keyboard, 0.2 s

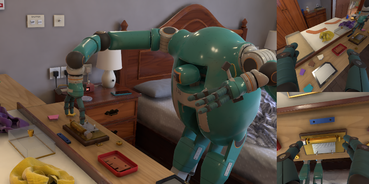R -224 534 1274, 1 100 -1, -57 1 82, 108, tips 0 -63 145, 12 62 147, -12 62 147. L 194 323 932, -91 41 -8, -1 17 99, 126, tips 0 75 145, 12 -74 147, -12 -74 147. Base. Camera 630, 2 31 95, 100 -7 0

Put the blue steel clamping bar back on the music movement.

R> a22 f18 s19 e1
